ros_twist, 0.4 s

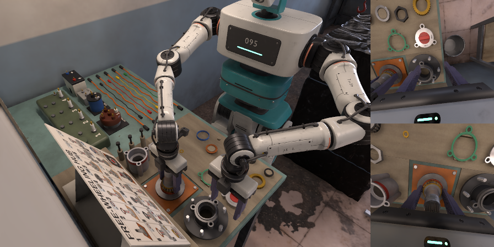R 573 -7 845, 0 0 -100, 10 100 0, 65. L 549 208 909, 0 0 -100, 10 100 0, 78. Base. Camera 919 358 1602, -56 -47 -68, -65 76 1

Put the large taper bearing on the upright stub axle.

right_twist: {linear: {x: 0.000, y: 0.000, z: 0.003}, angular: {x: 0.00, y: 0.00, z: 0.00}}
right_gripper: {position: 0.075}
left_twist: {linear: {x: 0.000, y: 0.000, z: 0.000}, angular: {x: 0.00, y: 0.00, z: 0.00}}
left_gripper: {position: 0.078}
cmd_vel: {linear: {x: 0.000, y: 0.000}, angular: {z: 0.000}}
